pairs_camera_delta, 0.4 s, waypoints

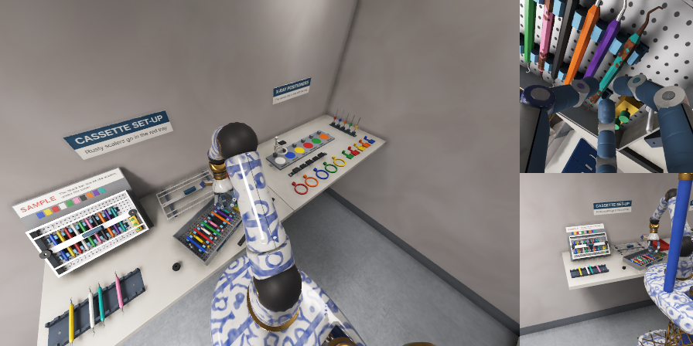R -159 154 812, 7 91 40, 59 -37 72, 17, tips 0 -17 146, 14 8 147, -14 8 147. Base. Camera 733, 0 -71 -71

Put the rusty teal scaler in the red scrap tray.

position x=+0 y=+16 z=+16 rotation rx=+0.1 ry=-0.1 rz=+0.0 grip=-1 thumb thumb_x=+0 thumb_y=+0 thumb_z=+0 index index_x=+1 index_y=+0 index_z=+0 middle middle_x=+0 middle_y=+0 middle_z=+0 | base forward=+0 left=+0 turn_left=+0.0
